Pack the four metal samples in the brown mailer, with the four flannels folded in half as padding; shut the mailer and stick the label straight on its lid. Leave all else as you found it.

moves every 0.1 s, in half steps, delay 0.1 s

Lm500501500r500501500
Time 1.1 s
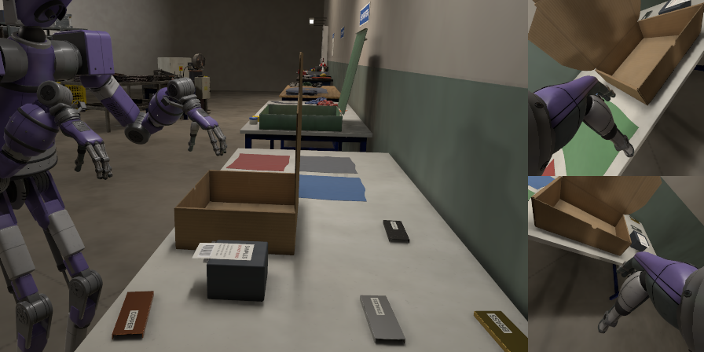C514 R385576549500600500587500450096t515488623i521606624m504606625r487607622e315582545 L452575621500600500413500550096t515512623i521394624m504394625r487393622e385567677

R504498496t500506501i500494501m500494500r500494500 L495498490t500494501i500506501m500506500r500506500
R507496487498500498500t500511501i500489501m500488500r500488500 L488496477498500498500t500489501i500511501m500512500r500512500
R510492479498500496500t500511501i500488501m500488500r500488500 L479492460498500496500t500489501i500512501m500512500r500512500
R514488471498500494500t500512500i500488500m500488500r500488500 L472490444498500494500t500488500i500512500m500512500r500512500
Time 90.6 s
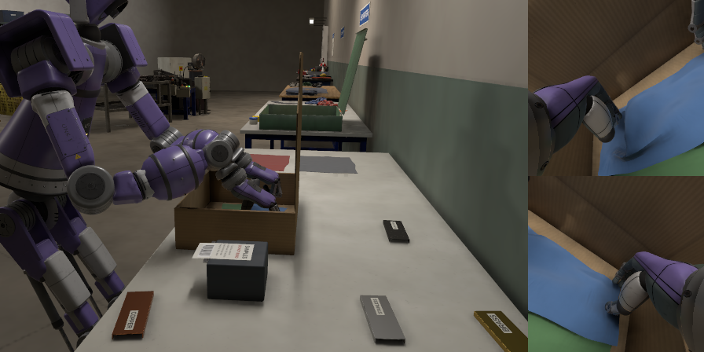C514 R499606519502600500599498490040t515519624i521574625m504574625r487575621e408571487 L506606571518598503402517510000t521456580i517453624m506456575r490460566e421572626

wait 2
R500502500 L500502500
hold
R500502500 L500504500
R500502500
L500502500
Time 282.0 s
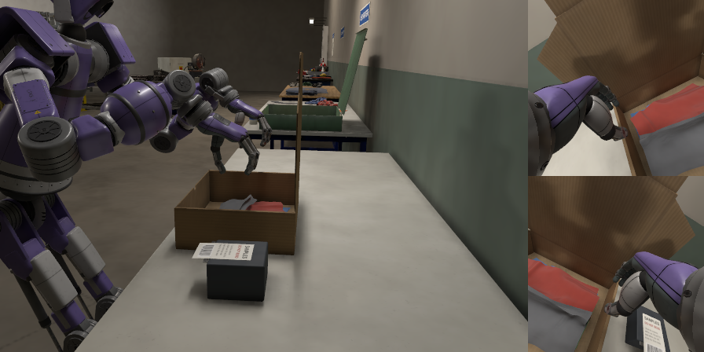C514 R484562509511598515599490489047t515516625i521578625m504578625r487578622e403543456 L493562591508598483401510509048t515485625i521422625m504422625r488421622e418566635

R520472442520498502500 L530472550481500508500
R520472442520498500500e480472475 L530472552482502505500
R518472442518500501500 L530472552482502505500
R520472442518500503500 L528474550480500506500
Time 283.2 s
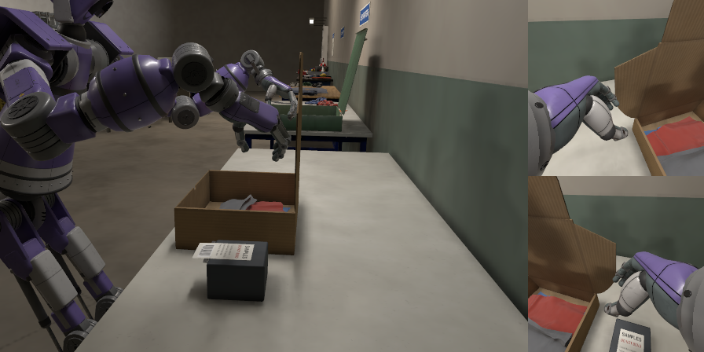C514 R501543474506583555599500490047t515516625i521578625m504578625r487578622e405530451 L516543621494583445401500511048t515485625i521422625m504422625r488421622e434544643

R554480478 L557480512
R560482493500500500500 L558484497
R555488510 L553488480
R541496531 L533496459
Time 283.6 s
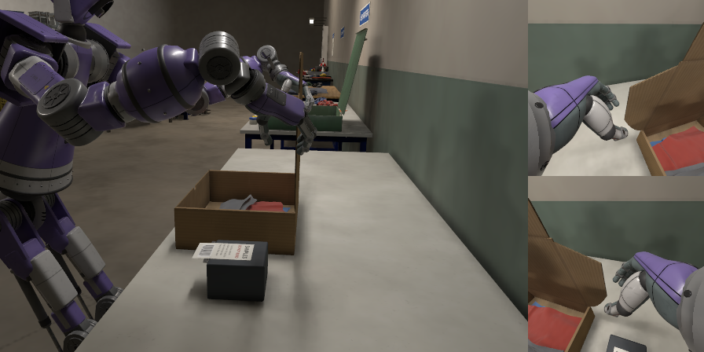C514 R513539472505583556600500491047t515516625i521578625m504578625r487578622e418524459 L528539621493583444401499511048t515485625i521422625m504422625r488421622e442532640

R522506550 L512504445
R510510555 L499510442
R506508550 L496508450
R505508540 L497508460
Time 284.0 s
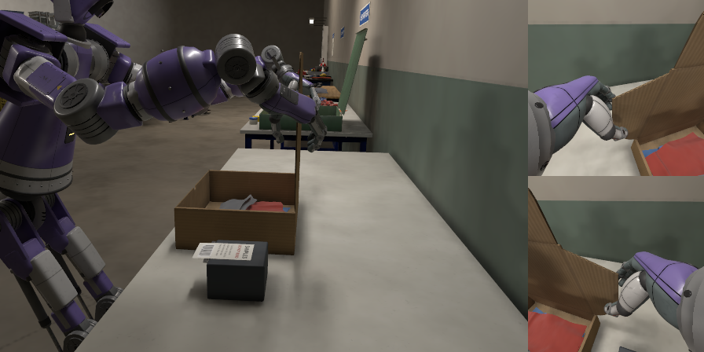C514 R516540482506583555600500490047t515516625i521578625m504578625r487578622e420526462 L530540610494583445401500511048t515485625i521422625m504422625r488421622e443534635

R502506528 L498506472
R501504514 L499502484
R500500504
hold
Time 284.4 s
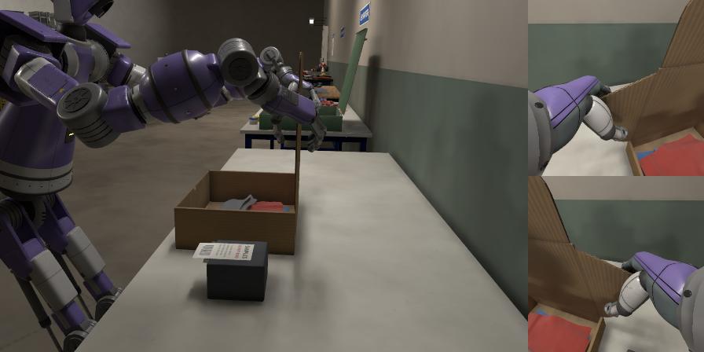C514 R517541487506583555600500490047t515516625i521578625m504578625r487578622e420528463 L529541605494583445401500510048t515485625i521422625m504422625r488421622e443537633

hold
Rt500506500i500495500m500495500r500495500 Lt500493499i500504500m500504500r500505500
hold
Rt500506500m500495500r500495500 Lt500494500i500504500m500504500r500505500
Rt500505500i500496500m500495500r500494500 Lt500497500i500504500m500504500r500505500
Rt500504500i500496500m500495500r500494500 Lt500497500i500504500m500504500r500505500
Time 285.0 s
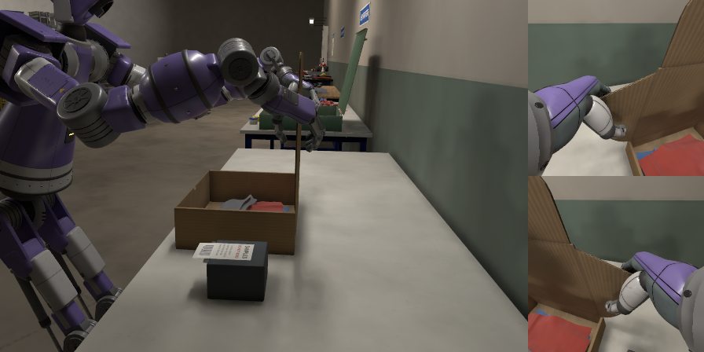C514 R517541487506583555600500490037t515521625i521573625m504573625r487574622e420528463 L529541605494583445401500510038t515478624i521426625m504426625r488426622e443537633

Rt500504500i500496500m500495500r500494500 Lt500497500i500504500m500504500r500505500
Rt500504500i500496500m500495500r500494500 Lt500497500i500504500m500504500r500505500
Rt500505500i500496500m500495500r500494500 Lt500497500i500504500m500504500r500505500
Rt500505500i500496500m500495500r500494500 Lt499497500i500504500m500504500r500505500
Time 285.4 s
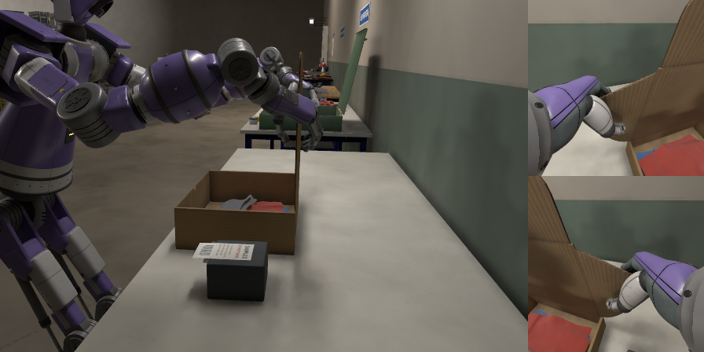C514 R517541487506583555600500490026t515526625i521568625m504566625r487566622e420528463 L529541605494583445401500510029t516475624i521431625m504431625r488433622e443537633

Rt500505500i500496500m500495500r500494500 Lt499497500i500504500m500504500r500505500
Rt500505500i500496500m500495500r500494500 Lt500496500i500504500m500504500r500505500
Rt500505500i500496500m500495500r500494500 Lt500496500i500504500m500504500r500505500
Rt500505500i500496500m500494500r500494500 Lt500496500i500504500m500504500r500505500
